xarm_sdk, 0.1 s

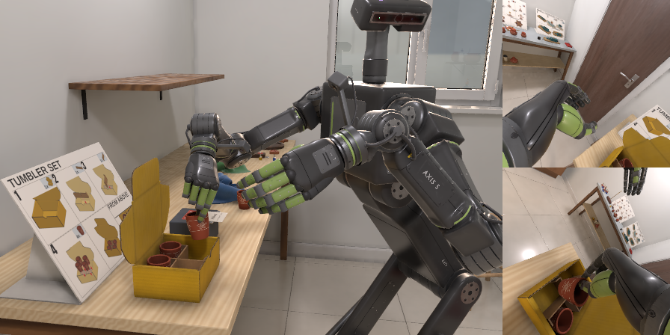R 525 78 156, 26 2 -96, 10 99 5, 0, tips 15 39 124, 17 52 125, 7 45 63, -10 42 56, -22 42 51. L 515 381 314, 61 -63 -48, -71 -70 1, 40, tips 15 -19 124, 21 -74 126, 4 -74 125, -12 -75 122, -27 -77 109. Base. Camera 773 1028 507, -35 -90 -24, -93 36 1
right.set_servo_cartesian([524.6, 78.0, 156.0, 176.9, 15.0, 173.3])
right.set_gripper_position(0)
right.move_thumb(14.9, 38.7, 124.0)
right.move_index(16.5, 52.5, 124.9)
right.move_middle(6.7, 44.8, 63.4)
right.move_ring(-10.4, 42.1, 55.9)
right.move_little(-22.0, 41.9, 51.0)
left.set_servo_cartesian([514.8, 381.2, 314.1, 178.8, -61.4, -44.3])
left.set_gripper_position(356)
left.move_thumb(15.2, -19.0, 124.4)
left.move_index(21.0, -74.0, 125.6)
left.move_middle(4.1, -74.4, 125.5)
left.move_ring(-12.4, -75.3, 121.7)
left.move_little(-27.4, -77.1, 109.1)
base.move(0.0, 0.0, 0.0)

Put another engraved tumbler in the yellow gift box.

right.set_servo_cartesian([549.8, 116.0, 145.5, 179.0, 19.2, 171.8])
right.set_gripper_position(4)
right.move_thumb(15.8, 49.0, 120.8)
right.move_index(18.2, 42.7, 121.1)
right.move_middle(6.7, 44.7, 63.2)
right.move_ring(-10.7, 42.4, 55.8)
right.move_little(-21.4, 41.5, 51.4)
left.set_servo_cartesian([514.9, 381.3, 314.1, 179.0, -61.4, -44.5])
left.set_gripper_position(358)
left.move_thumb(14.7, -18.9, 125.0)
left.move_index(20.9, -74.7, 125.9)
left.move_middle(4.1, -74.8, 125.6)
left.move_ring(-12.5, -75.5, 121.6)
left.move_little(-27.3, -77.3, 109.2)
base.move(-0.1, 0.2, 0.0)
